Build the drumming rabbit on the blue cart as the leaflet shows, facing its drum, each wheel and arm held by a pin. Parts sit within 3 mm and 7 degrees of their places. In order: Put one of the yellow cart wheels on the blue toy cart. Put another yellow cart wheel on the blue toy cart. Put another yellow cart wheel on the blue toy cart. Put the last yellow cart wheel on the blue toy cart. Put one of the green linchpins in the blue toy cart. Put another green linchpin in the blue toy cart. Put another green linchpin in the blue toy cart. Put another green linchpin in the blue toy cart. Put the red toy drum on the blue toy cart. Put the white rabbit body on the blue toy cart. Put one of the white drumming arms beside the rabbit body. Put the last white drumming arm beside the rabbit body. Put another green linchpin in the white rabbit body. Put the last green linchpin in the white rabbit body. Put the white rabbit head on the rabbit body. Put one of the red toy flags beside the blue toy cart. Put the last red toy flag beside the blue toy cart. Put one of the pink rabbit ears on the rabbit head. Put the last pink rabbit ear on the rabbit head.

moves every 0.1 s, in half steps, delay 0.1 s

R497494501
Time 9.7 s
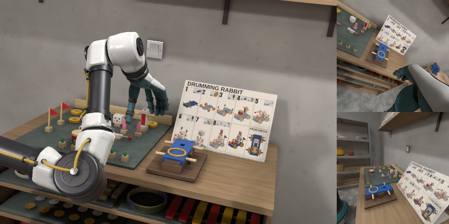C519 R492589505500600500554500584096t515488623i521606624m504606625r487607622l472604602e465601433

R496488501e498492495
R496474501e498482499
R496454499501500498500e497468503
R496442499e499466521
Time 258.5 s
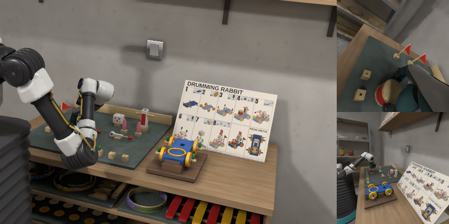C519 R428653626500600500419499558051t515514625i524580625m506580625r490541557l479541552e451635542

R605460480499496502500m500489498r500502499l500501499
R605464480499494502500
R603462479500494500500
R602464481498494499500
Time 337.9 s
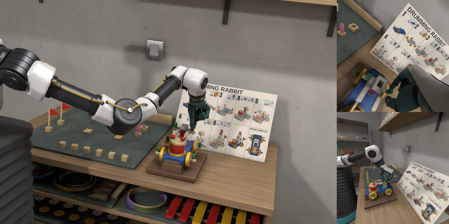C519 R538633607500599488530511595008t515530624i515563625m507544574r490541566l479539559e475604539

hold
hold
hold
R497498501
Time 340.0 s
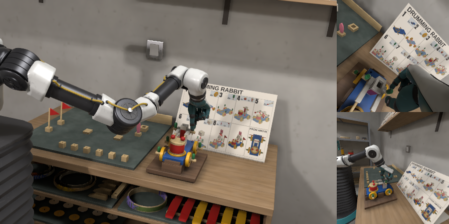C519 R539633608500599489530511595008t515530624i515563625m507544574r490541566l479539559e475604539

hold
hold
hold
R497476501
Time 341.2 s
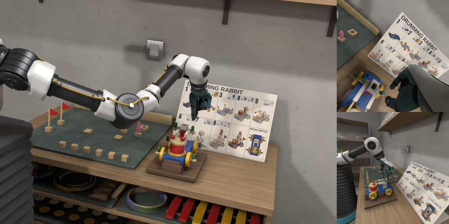C519 R539622607500599488530511595008t515530624i515563625m507544574r490541566l479539559e476600542

hold
Ri500501500
Rt500496501i500507501m499499504
Rt500483502i501519502m499504523
Rt500468501i503530501m497528544
Rt501466499i506530499m497551545
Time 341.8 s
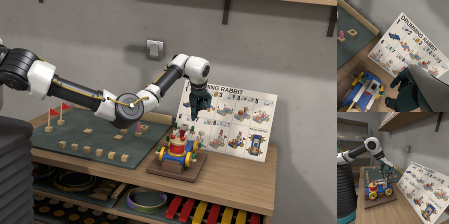C519 R539622608500599489530511595024t515521626i516576627m506544588r490541566l479539559e476600542

Rt500473496i506524497m499550527
Ri505514497m503537508
Ri503506498m503519500
hold
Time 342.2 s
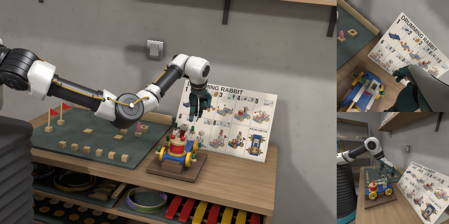C519 R539622608500599488530511595096t515489623i523605624m505600626r490541566l479539559e476600542

hold
hold
R474496520t500513502i500495500m500493500
R450498544503500499500t500518502i500491500m500488500
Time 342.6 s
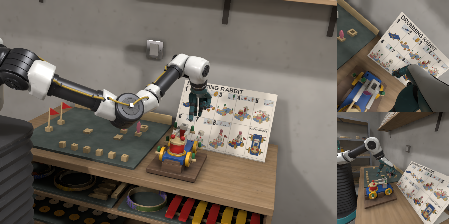C519 R539622608500599488530511595096t515488623i523601626m506606625r490541566l479539559e476600542

R427502567t500516501m500488500
R421506574502498501500t500512500m500488500
R414510580504498501500t500505500i501494499m500488500
R414516580t500507500i501491500m500488500
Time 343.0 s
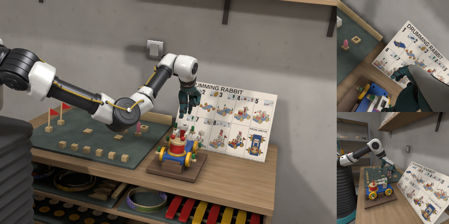C519 R525623621500600490529510595069t515507624i523592626m506591625r490541566l479539559e470608550

R415520578504500499500i500490500m500495500
R417520579504500499500i500497500m500496500
R414520580504498499500i500496500
R414518582504498499500t500504500i500499500m500496500r500500499
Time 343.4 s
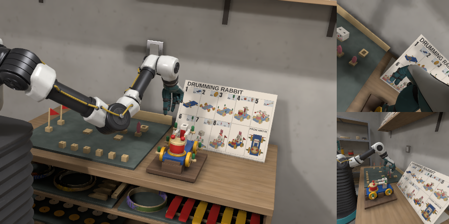C519 R509628637500600493529507595054t515513624i524583626m506582625r490541566l479539559e460616562

R414518580t500501500i500498500m500499500r500499500
R416520580504500501500t501506499i500498499m500497499r500500499
R414522580504500501500t500499500i500499500m500501500r500500501
R414518580504500499500t500498500
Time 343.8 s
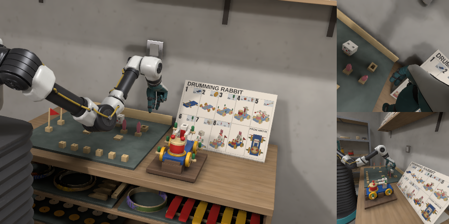C519 R493632653499600495528505596048t515517624i524580625m506579625r490540566l479539559e446619575

R412520579504498499500
R414520580504498499500
R417522579
R417526579504500499500
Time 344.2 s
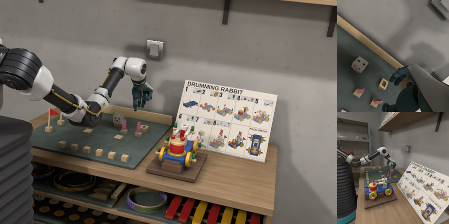C519 R476637669499600498528503596051t515514624i524580626m506580625r490540566l479539559e431619586

R420538575
R425554569504500499500
R437566558
R450572546504498499500
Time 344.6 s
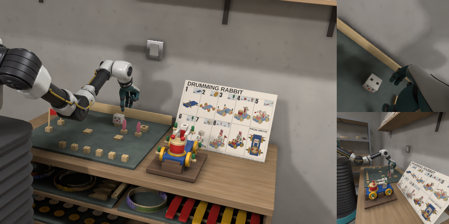C519 R461646684499600499528501596051t515514624i524580626m506580625r490540566l479539559e420616592

R469564527
R486552510503500499500
R496528499
R499510497
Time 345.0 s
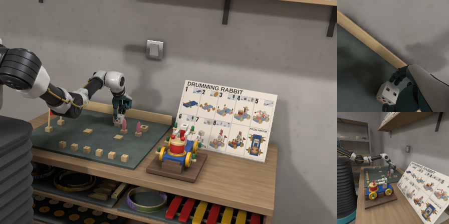C519 R456658689499600501527500596051t515514624i524580626m506580625r490540566l479539559e417617593

hold
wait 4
R499496497
hold
hold
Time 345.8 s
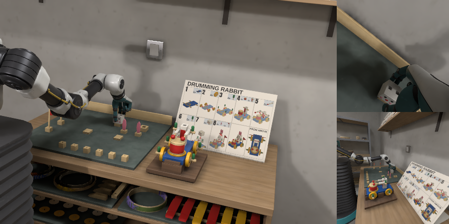C519 R456659689500600501527499596051t515514624i524580626m506580625r490540566l479539559e417617593

hold
R500496500t500505500i500494500m500495500
R502496501
R500496500500502500500t500505500i500494500m500495500
R498496499t500504500i500493500m500495500
Rt500504500i500493500m500495500
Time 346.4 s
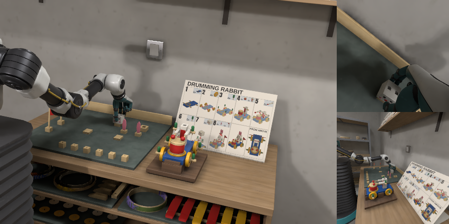C519 R457659689499600501528499596041t515518624i524574626m506575625r490540566l479539559e418616593

Rt500504500i500493500m500495500
Rt500504500i500499499m500495500
Rt500503500i499495499m500498500
Rt501511498i499491498m500495498r500500498l500500499
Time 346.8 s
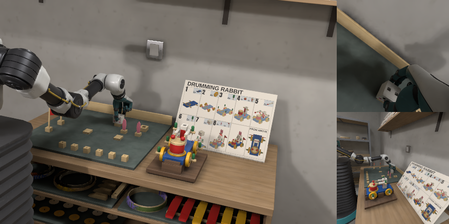C519 R457659689499600501528499596035t515520625i524571626m506571626r490540566l479539559e418616593

Rt502519495i499487497m500492496r500500497l501500497
Rt502522494i499487496m500491496
Rt502523494i498486496m500490497r500500497
Rr500500497l501500497
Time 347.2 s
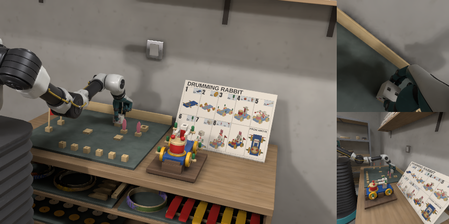C519 R457659689499600501528499596032t515522624i524569625m506570625r490540563l479539556e418616593

Rt502522494
Rr500500497
Rr500500497l500500498
hold
R497484497r499501497l500501498
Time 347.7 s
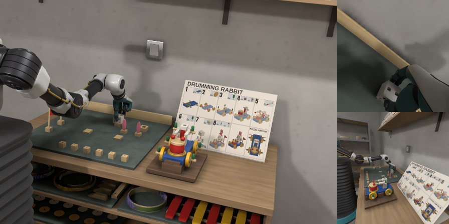C519 R457659689499600501528499596032t515522624i524569626m506570625r491540559l479539553e418616593

R497464497
R503444491
R514432479499500497500r500501499l500501499
R533434461
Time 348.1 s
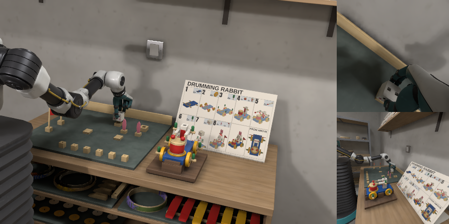C519 R457652688500600501528499596032t515522624i524569626m506570625r490541557l479540552e418616593

R553442440496500499500
R569448427494500498500r500501499l500501500
R572452422494500498500
R573450420494500498500
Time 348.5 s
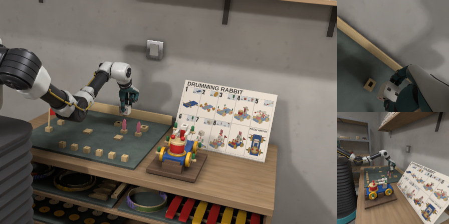C519 R468642677501600499528501596032t515522624i524569626m506570625r490542556l478541551e427619588

R571452419494502498500
R571450421494502498500
R571452421494502498500
R573450420494500498500
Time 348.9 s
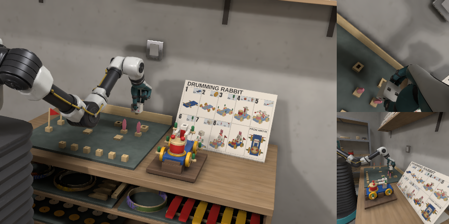C519 R485632659503600495529504596032t515522624i524569626m506570625r490542556l478542551e440620580

R571450421495500496500
R571450419495500496500
R571452419494502498500
R574458418494502498500
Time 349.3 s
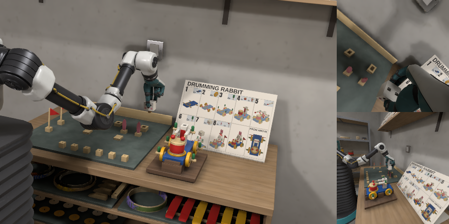C519 R498624646505600492529506595032t515522624i524569626m506570625r490542556l478542551e454616570

R573464420494500498500
R576474417494500498500
R577480415494502498500
R577488415495502496500
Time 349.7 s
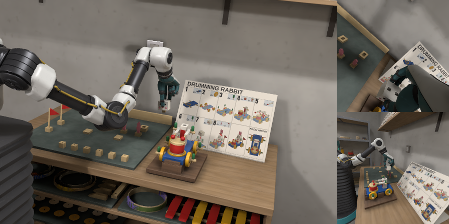C519 R513618630506599488530509595032t515522624i524569626m506570625r490542556l478542551e466611557

R577492415495502496500
R565502425
R547516447498500499500
R524520468498500499500
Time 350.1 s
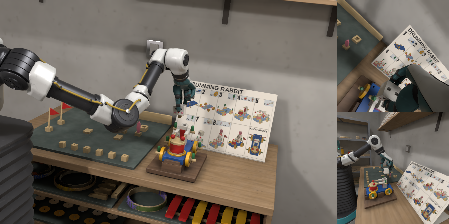C519 R527619614508599485531511594032t515522624i524569626m506570625r490542556l478542551e474605543

R508510488
hold
R496496499501500498500
hold
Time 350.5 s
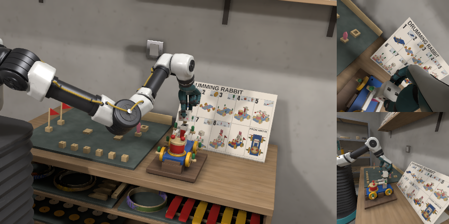C519 R530621612508599485531512594032t515522624i524569626m506570625r490542556l478542551e474605541

hold
R496498499500502500500
R494500498
R494504498
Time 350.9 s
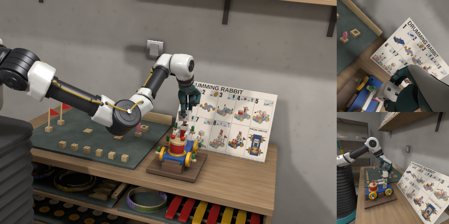C519 R530621612508599485532512594032t515522624i524569626m506570625r490542556l478542551e474605541

R496502499
R496500501
R495498502
R496498501503500503500
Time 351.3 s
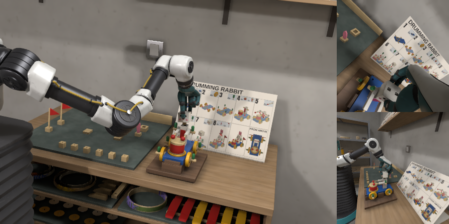C519 R530623612508598485532512594032t515522624i524569626m506570625r490542556l478542551e474606540

R499498497505502504500
R500500494507502505500
R500500494507500505500
R500500494509500505500
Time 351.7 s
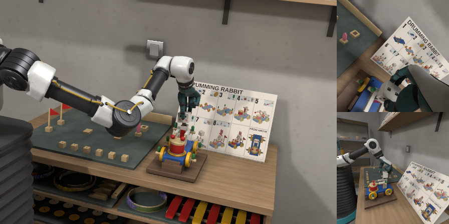C519 R530623612506599488533510594032t515522624i524569625m506570625r490542556l478542551e475605537

R500502494507500505500
R499502496505500504500
hold
hold
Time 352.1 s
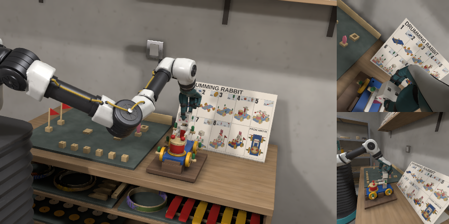C519 R530623611503600492532506594032t515522624i524569625m506570625r490542556l478542551e476603534

R497492497
R497484497
R497484497
R496488499
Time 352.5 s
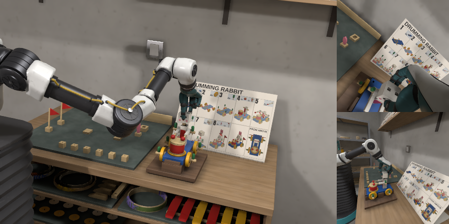C519 R530622611502600492532507594032t515522624i524569625m506570625r490542556l478542551e476603534

hold
hold
hold
R499496497504500501500
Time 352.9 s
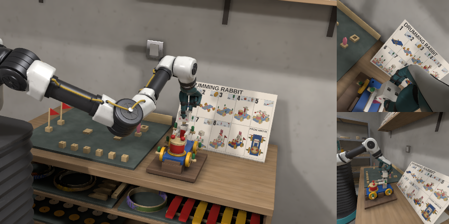C519 R530621611502600492532507594032t515522624i524569625m506570625r490542556l478542551e476603534

R499494496507498505500
R502494494508498507500
R500494494510500508500
R500494494511500506500
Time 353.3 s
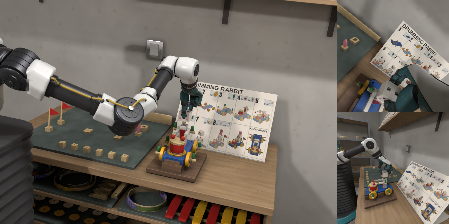C519 R530621611498600497531503595032t515522624i524569625m506570625r490542556l478542551e477600531

R500494494511500506500t503523494i499487497r499501500
R500494494511498506500
R500496494510498508500
R500496494510500508500
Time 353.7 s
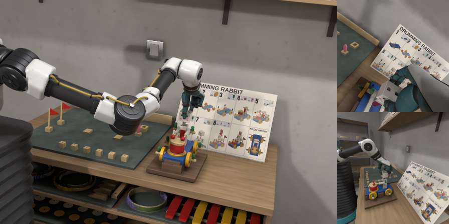C519 R531621610494600504530498595032t515522624i525569626m506570625r489543556l478542551e479597525

R500494494510500508500
R500494494511500506500
R499494496509500505500
R499496496505500504500
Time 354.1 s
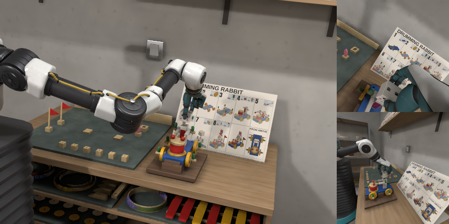C519 R531621610490599510531493595032t515522624i525569626m506570625r489543556l478542551e480593521

hold
R496496499
hold
hold
hold
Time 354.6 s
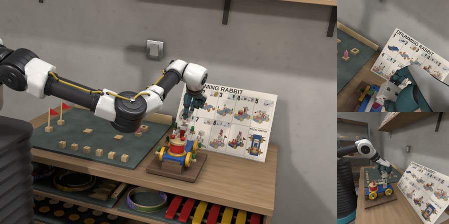C519 R531621609489599511531493595032t515522624i525569626m506570625r489543556l478542551e480593521

hold
R496496501
hold
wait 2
R497500497
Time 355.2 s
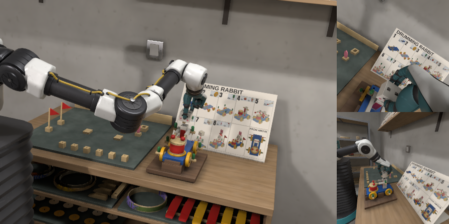C519 R531621610489599511531493595032t515522624i525569626m506570625r489543556l478542551e480593521

R497504497503500499500
R498506495
R498504495t504523494m499490496
R497500497498500499500
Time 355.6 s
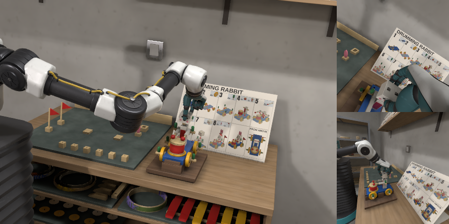C519 R531622609489599512531492595032t515522624i525569626m506570625r489543556l478542551e480592519

R496500499494500498500
R495500502493500495500
R494500504494500494500
R492500504492500493500
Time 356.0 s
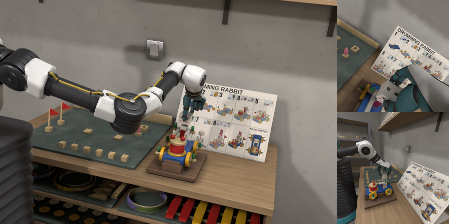C519 R531623610491599509530494595032t517522624i525569626m506569625r489543556l478542551e479595522

R493500502491500495500
hold
hold
hold
